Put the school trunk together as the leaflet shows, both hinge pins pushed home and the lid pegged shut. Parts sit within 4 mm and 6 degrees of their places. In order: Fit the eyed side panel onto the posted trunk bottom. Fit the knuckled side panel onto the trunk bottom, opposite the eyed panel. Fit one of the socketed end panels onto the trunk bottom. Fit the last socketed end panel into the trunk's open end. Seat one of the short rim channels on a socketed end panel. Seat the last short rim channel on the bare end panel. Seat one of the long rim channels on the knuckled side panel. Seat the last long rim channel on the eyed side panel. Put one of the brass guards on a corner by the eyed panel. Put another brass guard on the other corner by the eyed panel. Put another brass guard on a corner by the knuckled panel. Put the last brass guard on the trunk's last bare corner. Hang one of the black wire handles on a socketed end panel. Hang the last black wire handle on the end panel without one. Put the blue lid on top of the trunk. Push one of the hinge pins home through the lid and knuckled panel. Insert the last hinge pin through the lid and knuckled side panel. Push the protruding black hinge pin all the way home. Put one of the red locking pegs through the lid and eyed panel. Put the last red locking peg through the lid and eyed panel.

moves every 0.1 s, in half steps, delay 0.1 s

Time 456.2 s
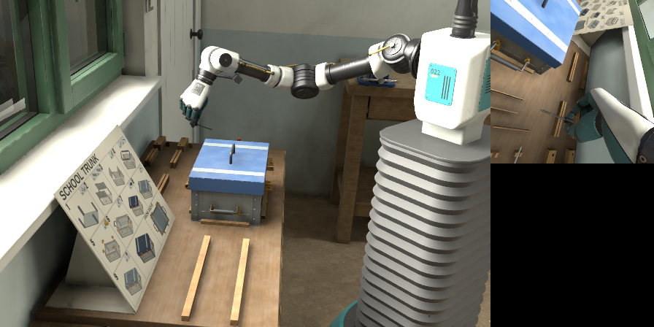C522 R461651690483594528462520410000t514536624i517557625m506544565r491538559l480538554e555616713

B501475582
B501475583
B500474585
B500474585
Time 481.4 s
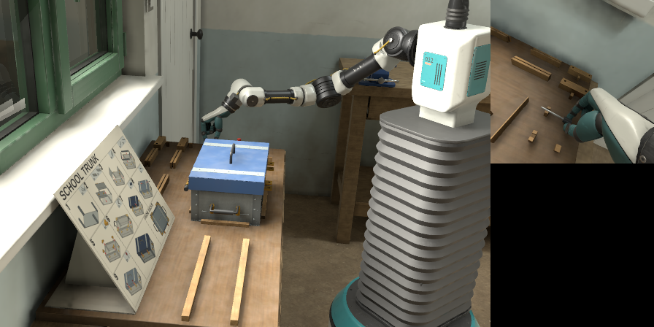C522 R474681733498597474400500509001t516534625i518555626m507544565r491538559l480538554e581635756

hold
hold
hold
R504482498
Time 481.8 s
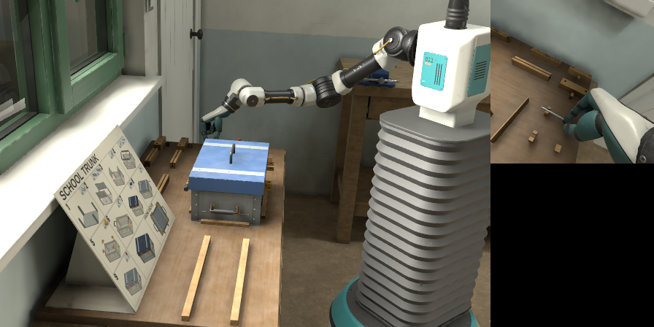C522 R474681732498597474400500509001t515533626i516555625m507544565r491538559l480538554e580635756

R501468494
R499460476499500497500
R498466454497500493500
R497470425496502491500
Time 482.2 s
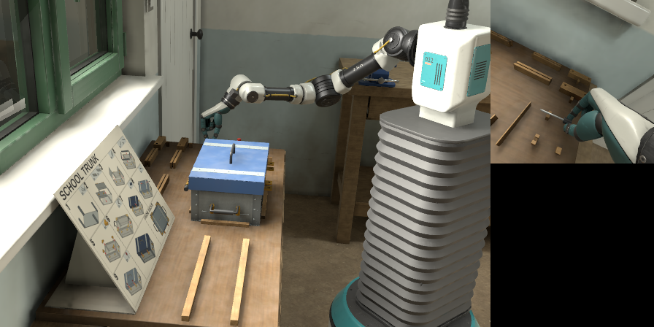C522 R474677730499597474400501509001t514533626i516555625m507544565r491538559l480538554e580634756

R495470410497502489500
R495470398499502490500
R496470396499502490500
R498472393498502487500
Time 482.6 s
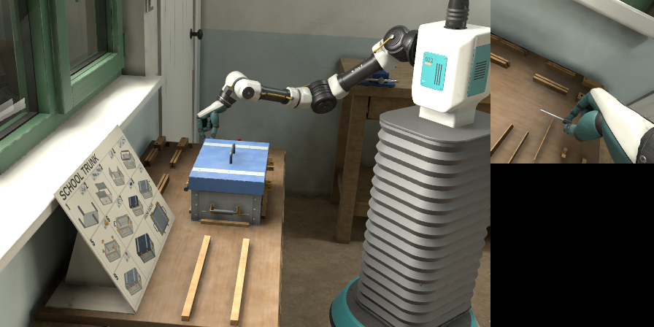C522 R473671710506596472401509511001t514533626i516555625m507544565r491538559l480538554e573637737

R498472393498502487500
R498472393498502487500
R500472398499502490500
R502472409501500491500
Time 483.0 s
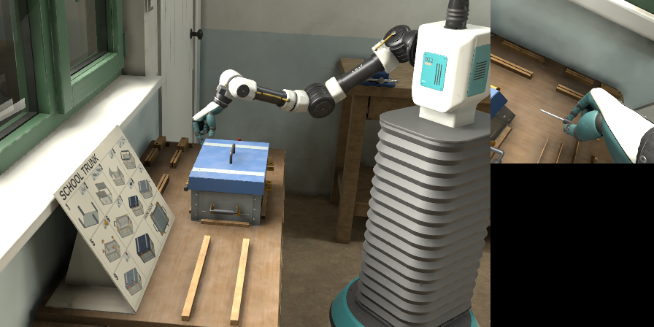C522 R472667692513595471402516512001t514533626i516555625m507544565r491538559l480538554e569634722

R503478427500500493500
R503482446499500494500
R504486460
R505490477501500498500
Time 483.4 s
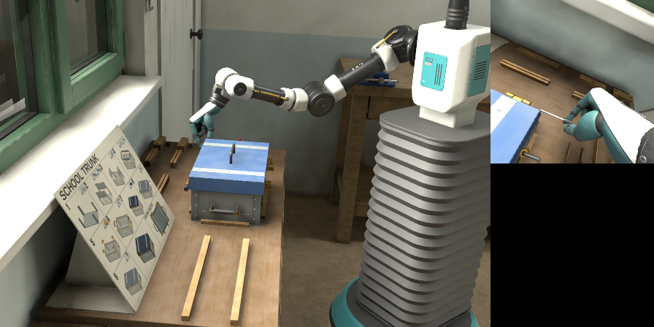C522 R472664679517594471403521512001t514533626i516555625m507544565r491538559l480538554e566629709

R504492490
hold
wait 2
R502496497498502499500
R500494493
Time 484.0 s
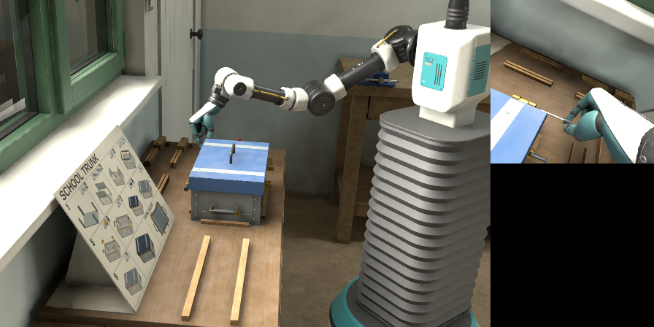C522 R473663677518594471403522512001t514533626i516555625m507544565r491538559l480538554e566628706

R499494490
R500494488
R502496489
R502496489
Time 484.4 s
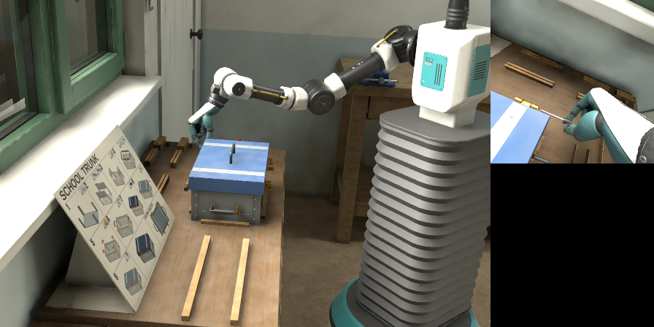C522 R472663675518594470403522512001t514533626i516555625m507544565r491538559l480538554e565626705

R502496489
R503496488
R501494487
R501494487
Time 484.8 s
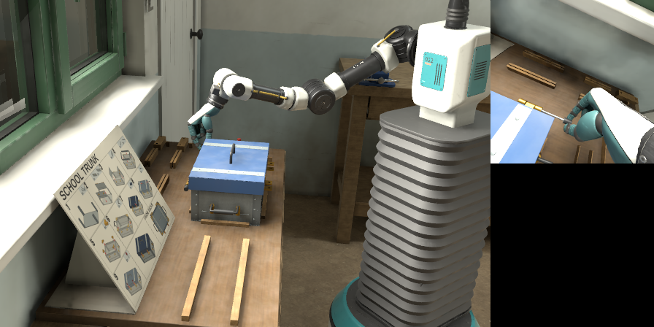C522 R472663673518594470403522512001t514533626i516555625m507544565r491538559l480538554e565626703

R501494487
R503498488
R502496489
R502496489
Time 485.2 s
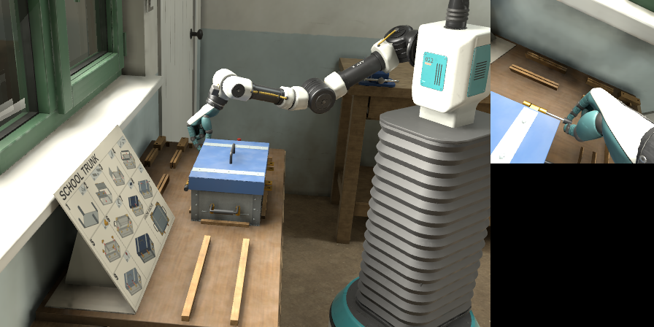C522 R471663670518594470403522512001t514533626i516555625m507544565r491538559l480538554e565624701

R503494488
R503496488
R503496488
R503496488
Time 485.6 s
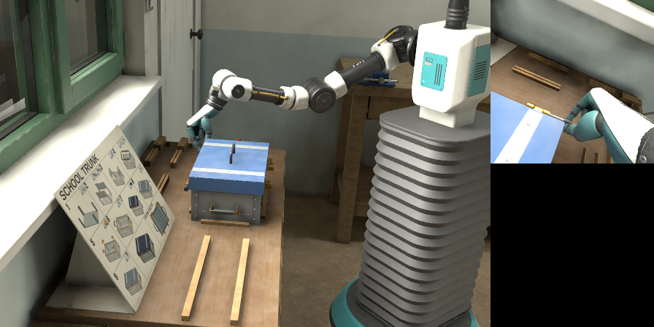C522 R471663668518594470403522512001t514533626i516555625m507544565r491538559l480538554e565623699

R504496490
R503496495
hold
hold
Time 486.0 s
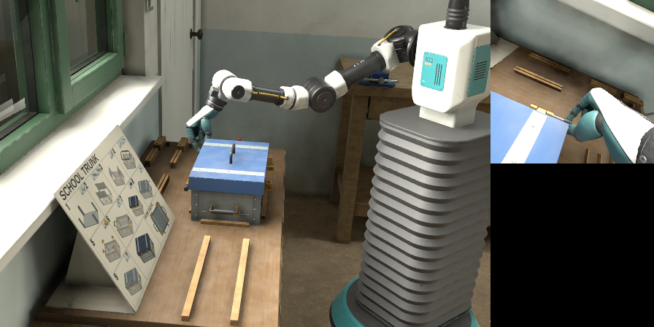C522 R471663666518594470403522512001t514533626i516555625m507544565r491538559l480538554e565622698

Rt501507498i501493497l500500501
R503498499t501500500i500499500l500500501
Rt500498500i500502500l501500500
R504500500t500496500i499504500l500500499
Rt500492499i499510499m500500502r500500501l500500501
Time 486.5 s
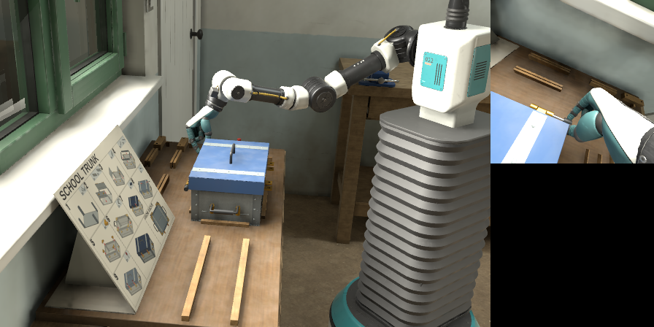C522 R471663666518594470403522512004t514531626i516556626m507544565r490538559l479538554e565622698

R503498502t501494499m500499505r500501503
R505498515t501498499i499506500m500500504l500501504
R506498528t501502499m499501504r500502505
R505498529497496501500m499501503l500500503
